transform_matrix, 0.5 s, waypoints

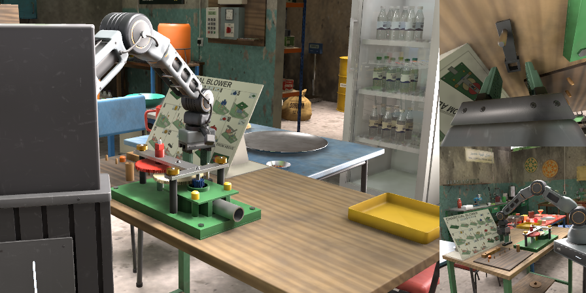R 421 -391 43, 0 1 -100, -34 94 1, 46. Base. Camera -1087 -109 474, 95 -22 -24, -22 -97 1
matrix: -0.940 -0.340 -0.004 0.421 -0.340 0.940 0.011 -0.391 0.000 0.012 -1.000 0.043; gripper: 0.046
base: 0.000 0.000 0.000

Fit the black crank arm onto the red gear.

matrix: -0.940 -0.340 -0.001 0.421 -0.340 0.940 0.003 -0.391 0.000 0.003 -1.000 0.012
